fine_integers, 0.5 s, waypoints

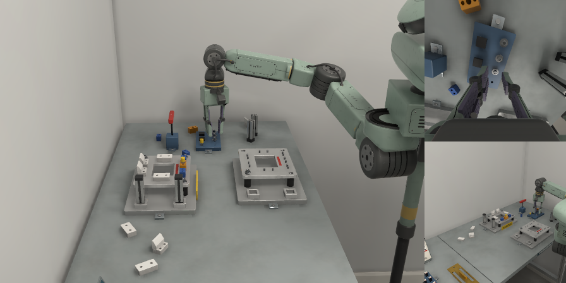R 708 -331 57, 0 1 -100, -92 -39 -1, 27. Base. Camera 537 1150 669, 11 -91 -40, -99 -12 -1
70774,-33115,5743,-26136,17306,9,2697,0,0,0

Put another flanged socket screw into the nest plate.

70629,-33140,3757,-26136,17326,-57,2700,-22,-12,0
